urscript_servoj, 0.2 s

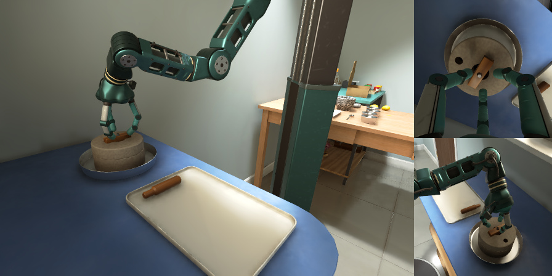R joints -42 30 75 -43 -93 -108, 496 256 113, 6 -4 -100, -79 61 -7, 46, tips 0 -32 153, 27 15 152, -26 15 152. Torso joints 747. Base. Camera 189 869 347, 6 -93 -36, -100 -8 3
servoj([-0.7299, 0.5283, 1.3014, -0.7583, -1.6304, -1.8800])
rq_move(176)
set_thumb([0.000, -0.032, 0.153])
set_index([0.027, 0.015, 0.152])
set_middle([-0.026, 0.015, 0.152])
set_torso([0.747])
set_base([0.000, 0.000, 0.0000])

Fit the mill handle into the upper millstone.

servoj([-0.7971, 0.5230, 1.3800, -0.7792, -1.7284, -1.8865])
set_index([0.026, 0.015, 0.152])
set_middle([-0.027, 0.015, 0.152])
